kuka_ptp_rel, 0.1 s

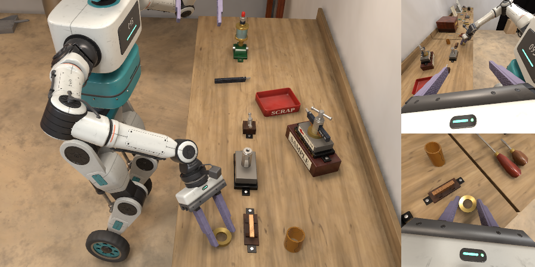R joints -54 113 28 100 -122 48 84, 539 -527 21, 48 -35 -81, -59 -81 0, 54. L joints 45 46 -2 129 -69 86 -1, 353 109 304, 17 -87 -46, -96 -25 13, 128. Torso joints 347. Base. Camera 589 -1143 979, -13 71 -69, 98 19 1

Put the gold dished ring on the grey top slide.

R: PTP_REL {A1 0.40, A2 -0.09, A3 -0.03, A4 0.23, A5 0.14, A6 0.15, A7 -0.37}
R: GRIP(44.4)
